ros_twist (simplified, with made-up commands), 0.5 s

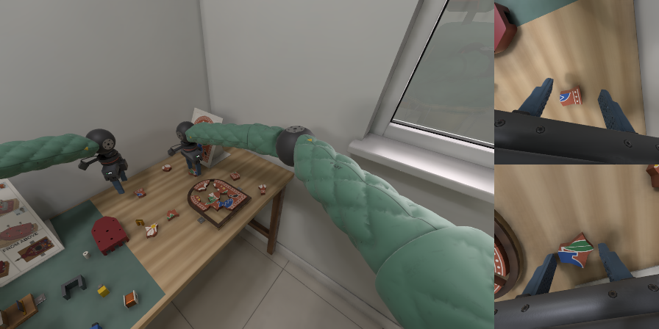R 964 111 786, 0 0 -100, 81 58 0, 65. L 850 392 834, 0 0 -100, 99 14 0, 70. Base. Camera 152 -9 1422, 78 -14 -61, -17 -99 1

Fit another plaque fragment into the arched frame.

right_twist: {linear: {x: 0.000, y: 0.000, z: -0.006}, angular: {x: 0.00, y: 0.01, z: 0.02}}
right_gripper: {position: 0.025}
left_twist: {linear: {x: 0.000, y: 0.000, z: 0.000}, angular: {x: 0.00, y: 0.00, z: 0.00}}
left_gripper: {position: 0.070}
cmd_vel: {linear: {x: 0.000, y: 0.000}, angular: {z: 0.000}}
